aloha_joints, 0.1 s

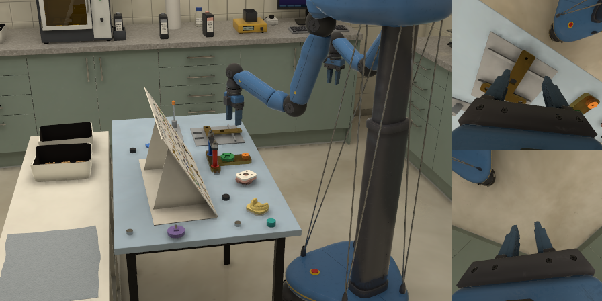R joints 10 30 76 0 -106 60, 601 -308 106, 0 0 -100, 94 34 0, 33. L joints 24 9 103 0 -112 66, 444 381 81, -1 0 -100, -100 -1 1, 67. Torso joints 789. Base. Camera -1657 1606 1065, 79 -44 -42, -49 -87 0
[0.425, 0.151, 1.805, -0.007, -1.959, 1.152, 0.71, 0.177, 0.522, 1.332, 0.003, -1.856, 1.047, 0.35, 0.789, 0.000, 0.000, 0.000]

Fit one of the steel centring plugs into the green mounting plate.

[0.426, 0.150, 1.808, -0.006, -1.959, 1.151, 0.71, 0.176, 0.519, 1.338, 0.003, -1.858, 1.047, 0.35, 0.789, -0.042, 0.023, 0.020]
